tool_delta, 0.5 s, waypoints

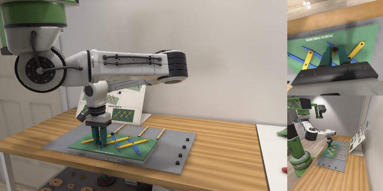R -196 413 866, 0 100 0, -93 0 37, 25. Base. Camera 461, -1 25 97, 100 4 0

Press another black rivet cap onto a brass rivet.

R502448473500500503500 B500500500
